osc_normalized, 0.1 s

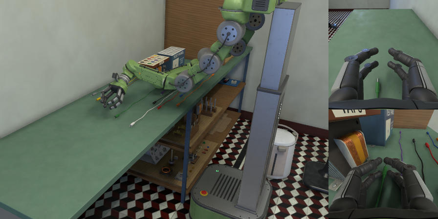R 579 -165 27, 28 -92 -29, -96 -29 1, 2, tips 18 -9 147, 18 9 147, -18 16 148, -18 -11 147. L 585 467 92, 1 88 -48, 100 -3 -2, 21, tips 18 19 147, 18 -19 146, -18 -19 147, -18 19 147. Base. Camera -280 1553 742, 40 -80 -44, -89 -46 3

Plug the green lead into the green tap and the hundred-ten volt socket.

[0.003, -0.001, 0.004, 0.000, 0.000, 0.000, 0.94, 0.000, 0.000, 0.000, 0.000, 0.000, 0.000, 0.000, -0.008, -0.006, 0.000, 0.007, 0.004, 0.000, 0.000, 0.000, 0.000, 0.000, 0.000, 0.67, 0.000, 0.000, 0.000, 0.000, 0.000, 0.000, 0.000, 0.000, 0.000, 0.000, 0.000, 0.000, 0.000, 0.000, 0.000]
